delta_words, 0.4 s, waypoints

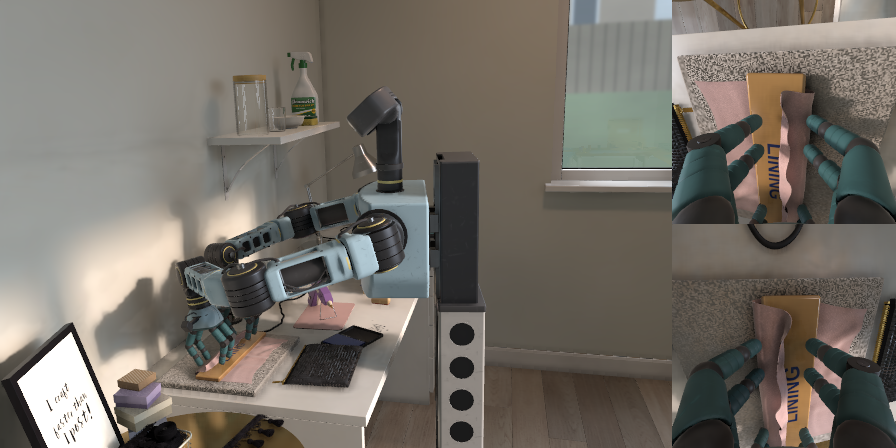R -283 644 1520, 17 98 -5, 94 -17 -29, 45, tips 18 -31 131, 19 30 131, -19 30 131, -19 -30 131. L -327 644 1380, 16 99 -5, -94 17 28, 45, tips 19 31 131, 19 -30 131, -19 -30 131, -19 30 131. Base. Camera 693, -1 23 97, 100 4 0

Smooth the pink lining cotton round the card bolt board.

R right 54 up 2 near 18 tipaway 0 open 1t500500500i500502500m500502500r500499500 L right 56 up 3 near 17 tipaway 0 open 2t500500500i500499500m500499500r500501500 B500500500
